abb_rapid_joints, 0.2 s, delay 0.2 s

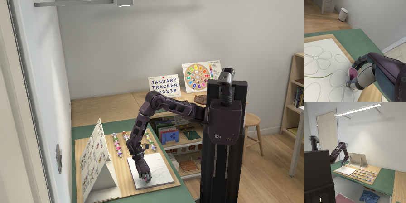R joints 136 38 147 100 52 43 44, 383 -395 847, -10 -2 -100, 71 70 -8, 35, tips 13 14 105, 20 62 105, 5 62 105, -8 34 53, -18 34 48. Torso joints 592. Base. Camera 1569 -23 1819, -89 -24 -39, -25 97 -3
MoveAbsJ [136.4,37.7,147.0,99.7,51.8,43.0,44.0], vmax, fine, tool0;
g_MoveTo 35.2;
Set_thumb [12.6,14.2,104.8];
Set_index [20.0,61.7,105.1];
Set_middle [5.4,62.2,105.0];
Set_ring [-8.4,33.8,53.0];
Set_little [-18.1,33.6,47.6];
Set_torso [591.9];
Set_base [0.0,0.0,0.0];

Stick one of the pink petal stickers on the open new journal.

MoveAbsJ [132.3,36.5,146.8,98.4,56.0,45.0,40.9], vmax, fine, tool0;
g_MoveTo 20.5;
Set_thumb [12.7,17.4,104.6];
Set_index [19.7,59.5,104.8];
Set_middle [5.4,60.7,104.3];
Set_ring [-8.5,33.3,53.7];
Set_little [-17.9,33.7,47.6];
